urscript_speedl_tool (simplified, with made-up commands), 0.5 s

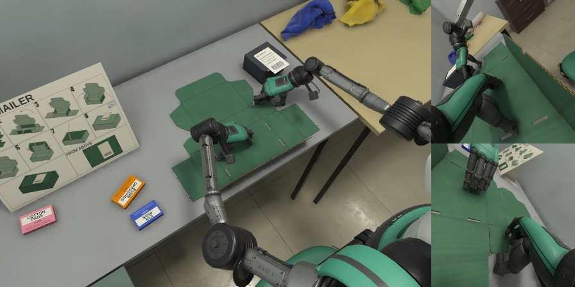R 212 976 763, -15 99 -1, -99 -15 -7, 30, tips 15 16 107, 16 78 108, 6 44 74, -10 40 66, -21 39 60. L 88 962 568, 2 100 4, -84 4 -54, 96, tips 15 12 123, 21 -106 124, 4 -105 125, -13 -107 122, -28 -104 102. Base. Camera 1777, 2 85 52, 100 -2 0

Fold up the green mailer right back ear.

right: speedl(in_tool([0.004, 0.009, 0.003, 0.00, 0.00, 0.00]), a=5)
right: rq_move(175)
right: set_thumb([0.002, 0.001, 0.000])
right: set_index([0.000, 0.000, 0.000])
right: set_middle([0.000, 0.000, 0.000])
right: set_ring([0.000, 0.000, 0.000])
right: set_little([0.000, 0.000, 0.000])
left: speedl(in_tool([0.000, 0.000, 0.000, 0.00, 0.00, 0.00]), a=5)
left: rq_move(24)
left: set_thumb([0.002, 0.002, 0.001])
left: set_index([0.000, 0.000, 0.000])
left: set_middle([0.000, -0.003, -0.001])
left: set_ring([0.000, 0.000, 0.000])
left: set_little([0.000, 0.000, 0.000])
set_base([0.000, 0.000, 0.000])
